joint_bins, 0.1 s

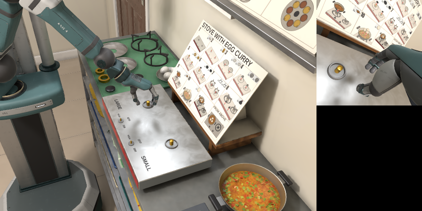R joints -61 19 119 -1 0, 317 486 125, 6 11 -99, 49 87 12, 41, tips 15 19 125, 21 75 126, 4 75 126. Torso joints 611. Base. Camera 1222 179 887, -72 29 -63, 37 93 0

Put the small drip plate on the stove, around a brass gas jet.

120 122 141 117 128 80 128 128 128 128 128 128 128 127 128 128 128 128 128
